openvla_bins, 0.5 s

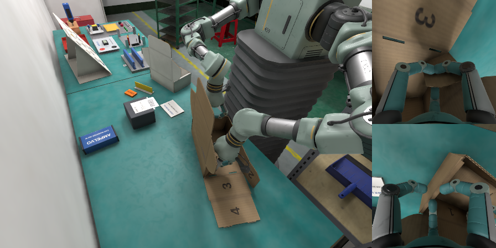R 103 -29 823, -3 71 71, 20 70 -69, 29, tips 0 -23 132, 21 8 128, -20 8 128. L 103 156 711, -34 68 65, -43 50 -75, 1, tips 0 7 130, 4 -3 130, -12 -4 133. Base. Camera 655, 3 -69 -72

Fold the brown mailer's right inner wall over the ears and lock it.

128 130 131 128 128 128 68 128 128 128 129 133 132 127 131 131 128 128 128 128 128 128 6 128 128 128 128 128 128 128 128 128 128 128 128
